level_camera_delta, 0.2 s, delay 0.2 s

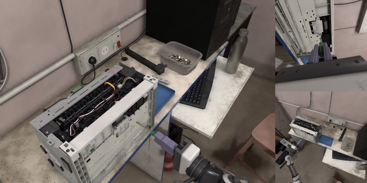R 58 575 389, -71 0 70, -6 -100 -6, 15. Camera 1521, -1 70 71, 100 1 0

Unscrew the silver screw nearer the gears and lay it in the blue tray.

R486501508502498497485
